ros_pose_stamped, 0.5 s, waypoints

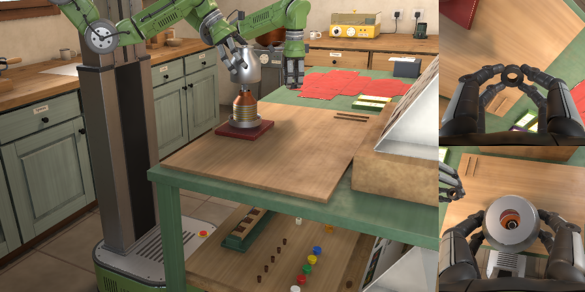R 409 -6 226, 57 10 -82, 17 -98 0, 84, tips 19 -51 147, 18 49 147, -18 48 147, -18 -51 147. L 491 209 127, 0 0 -100, -51 86 0, 25, tips 19 21 146, 18 -20 146, -18 -19 146, -18 19 146. Base. Camera 974 -1160 481, -46 80 -38, 87 49 -3
right_pose: {position: {x: 0.4090, y: -0.0059, z: 0.2262}, orientation: {x: -0.950, y: -0.083, z: -0.300, w: 0.025}}
right_gripper: {position: 0.0836}
right_thumb: {thumb_x: 0.0188, thumb_y: -0.0510, thumb_z: 0.1472}
right_index: {index_x: 0.0184, index_y: 0.0486, index_z: 0.1468}
right_middle: {middle_x: -0.0184, middle_y: 0.0481, middle_z: 0.1468}
right_ring: {ring_x: -0.0184, ring_y: -0.0508, ring_z: 0.1466}
left_pose: {position: {x: 0.4912, y: 0.2095, z: 0.1270}, orientation: {x: 0.263, y: -0.965, z: 0.000, w: 0.001}}
left_gripper: {position: 0.0252}
left_thumb: {thumb_x: 0.0186, thumb_y: 0.0213, thumb_z: 0.1460}
left_index: {index_x: 0.0184, index_y: -0.0199, index_z: 0.1458}
left_middle: {middle_x: -0.0184, middle_y: -0.0186, middle_z: 0.1459}
left_ring: {ring_x: -0.0184, ring_y: 0.0192, ring_z: 0.1456}
base: {forward: 0.0000, left: 0.0000, turn_left: 0.000}

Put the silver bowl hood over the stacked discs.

right_pose: {position: {x: 0.4075, y: -0.0073, z: 0.1683}, orientation: {x: -0.952, y: -0.083, z: -0.295, w: 0.026}}
right_gripper: {position: 0.0686}
right_thumb: {thumb_x: 0.0187, thumb_y: -0.0338, thumb_z: 0.1471}
right_index: {index_x: 0.0184, index_y: 0.0176, index_z: 0.1428}
right_middle: {middle_x: -0.0184, middle_y: 0.0170, middle_z: 0.1428}
right_ring: {ring_x: -0.0184, ring_y: -0.0158, ring_z: 0.1416}
left_pose: {position: {x: 0.4909, y: 0.2094, z: 0.1269}, orientation: {x: 0.263, y: -0.965, z: 0.001, w: 0.001}}
left_gripper: {position: 0.0102}
left_thumb: {thumb_x: 0.0184, thumb_y: 0.0181, thumb_z: 0.1450}
left_index: {index_x: 0.0174, index_y: -0.0141, index_z: 0.1439}
left_middle: {middle_x: -0.0194, middle_y: -0.0164, middle_z: 0.1455}
left_ring: {ring_x: -0.0194, ring_y: 0.0159, ring_z: 0.1446}
